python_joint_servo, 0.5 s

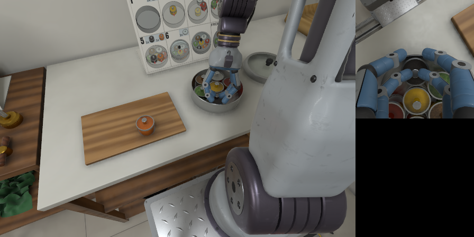R joints 21 18 128 5 60 -84, 596 -92 68, -38 22 -90, 50 86 0, 23, tips 18 -19 147, 18 19 146, -18 12 144, -18 -12 144. Torso joints 332. Camera 304 163 472, 53 -21 -82, -37 -93 0
arm.servo_j([0.366, 0.313, 2.235, 0.079, 1.045, -1.463])
arm.gripper.move(0.023)
arm.move_thumb(0.018, -0.019, 0.147)
arm.move_index(0.018, 0.019, 0.146)
arm.move_middle(-0.018, 0.012, 0.144)
arm.move_ring(-0.018, -0.012, 0.144)
torso.move(0.332)

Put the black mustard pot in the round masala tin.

arm.servo_j([0.365, 0.309, 2.236, 0.079, 1.045, -1.462])
arm.gripper.move(0.027)
arm.move_thumb(0.018, -0.021, 0.147)
arm.move_index(0.018, 0.022, 0.146)
arm.move_middle(-0.018, 0.019, 0.145)
arm.move_ring(-0.018, -0.018, 0.145)
